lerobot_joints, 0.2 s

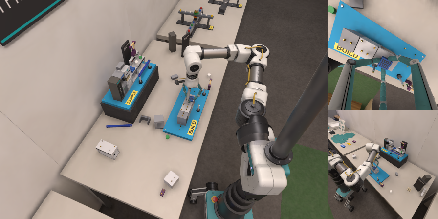R joints 92 110 -79 121 -88 98 -60, 284 -487 101, -2 -5 -100, -31 -95 5, 29, tips 0 -16 198, 20 11 199, -21 12 199. Torso joints 277. Base. Camera 359 336 1084, 6 -60 -80, -100 -6 -3
{"j1.pos": 92.0, "j2.pos": 109.5, "j3.pos": -78.6, "j4.pos": 121.3, "j5.pos": -87.5, "j6.pos": 98.0, "j7.pos": -60.3, "grip.pos": 17, "thumb_x.pos": 0.0, "thumb_y.pos": -16.4, "thumb_z.pos": 197.7, "index_x.pos": 20.4, "index_y.pos": 10.8, "index_z.pos": 199.0, "middle_x.pos": -20.6, "middle_y.pos": 11.6, "middle_z.pos": 198.7, "t1.pos": 276.8, "forward.pos": 0.0, "left.pos": 0.0, "turn_left.pos": 0.0}

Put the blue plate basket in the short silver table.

{"j1.pos": 91.9, "j2.pos": 109.5, "j3.pos": -78.7, "j4.pos": 121.1, "j5.pos": -87.5, "j6.pos": 97.8, "j7.pos": -60.4, "grip.pos": 8, "thumb_x.pos": 0.0, "thumb_y.pos": -14.9, "thumb_z.pos": 197.2, "index_x.pos": 8.8, "index_y.pos": 8.2, "index_z.pos": 196.0, "middle_x.pos": -8.7, "middle_y.pos": 9.1, "middle_z.pos": 195.6, "t1.pos": 276.6, "forward.pos": -0.1, "left.pos": 0.0, "turn_left.pos": 0.0}
